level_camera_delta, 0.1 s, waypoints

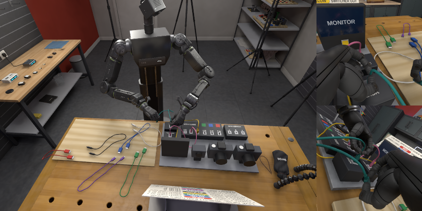R -35 859 784, 41 86 -29, 57 -49 -66, 3, tips 15 27 90, 16 48 92, 5 38 52, -9 36 47, -18 35 43. L 48 847 746, -67 74 6, 9 0 100, 0, tips 16 -31 90, 18 -43 92, 6 -36 60, -8 -34 54, -18 -33 48. Base. Camera 925, -2 68 74, 100 4 0

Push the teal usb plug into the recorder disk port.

R500500500501500500497t501505498i501495498m500499501r500500500l500500500 L500501500499500500500t500492496i500508495m500500498r500500498l500500500 B500501500
